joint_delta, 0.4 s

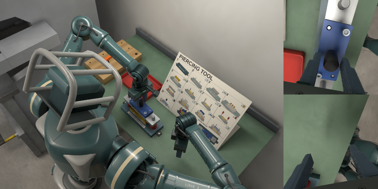R joints 109 71 -108 139 -86 86 -47, 302 -250 152, 0 0 -100, -92 -40 0, 66. L joints 119 17 -119 112 -69 63 164, 372 38 147, -1 1 -100, -99 14 1, 35. Torso joints 425. Base. Camera -148 -455 1160, 44 41 -80, 66 -75 -2

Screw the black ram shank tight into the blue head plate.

L500500500500500500500465 B500500500
